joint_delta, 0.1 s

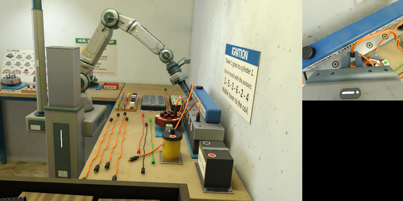R joints 75 23 -23 105 -5 18 20, -17 -600 185, -21 -56 -80, -94 34 1, 14. Torso joints 500. Base. Camera -1422 -523 512, 96 8 -26, 9 -99 4

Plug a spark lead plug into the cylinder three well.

R517510515521504434480487
